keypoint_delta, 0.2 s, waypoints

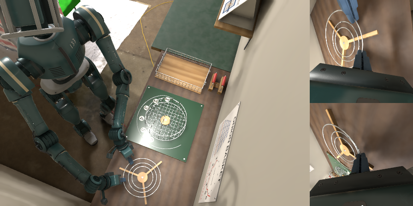R -132 1259 133, 55 82 18, -81 57 -13, 2. L -94 1261 229, 31 82 -49, -51 58 64, 2. Base. Camera 1297, 3 91 42, 100 -3 0

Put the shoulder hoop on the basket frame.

R504470508497503499504498500 L503471507502497498498503504 B500500500
